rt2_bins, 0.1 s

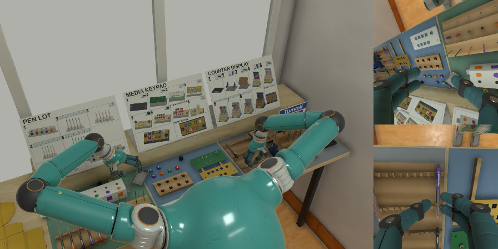R 364 -417 76, 2 7 -100, -5 100 7, 14, tips 0 -16 146, 12 15 147, -12 15 147. L 421 160 235, 1 -50 -87, 34 82 -47, 50, tips 0 34 145, 12 -33 147, -12 -32 146. Base. Camera -542 394 1259, 69 -35 -63, -45 -89 0

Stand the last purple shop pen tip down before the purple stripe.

0 128 128 128 129 129 126 226 128 128 128 128 128 128 128 128 128 128 128 128 128 128 128 154 128 128 128 128 128 128 128 128 128 128 128 128
